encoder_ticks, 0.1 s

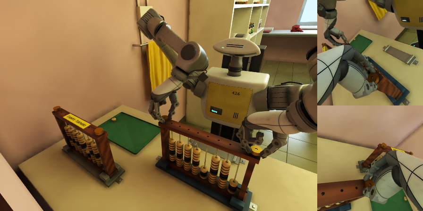R joints 146 55 -111 125 105 -82 122, 537 -115 242, 0 0 -100, 79 -62 0, 17, tips 16 33 134, 27 63 135, 6 69 135, -11 46 60. L joints 114 72 -82 97 151 -81 -57, 541 182 242, 0 0 -100, 32 95 -1, 17, tips 16 -32 133, 25 -69 136, 4 -63 135, -11 -46 60. Torso joints 495. Base. Camera 947 168 577, -69 -52 -49, -58 82 -6
3710,2678,785,3465,3240,1114,3432,17,16,33,134,27,63,135,6,69,135,-11,46,60,3347,2863,1111,3147,3770,1125,1402,17,16,-32,133,25,-69,136,4,-63,135,-11,-46,60,495,0,0,2048

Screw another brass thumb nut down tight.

3712,2682,785,3468,3242,1111,3430,16,16,32,134,27,64,134,6,69,135,-11,46,60,3350,2864,1112,3151,3771,1121,1403,17,16,-32,133,26,-70,136,5,-63,135,-11,-46,60,495,0,0,2048
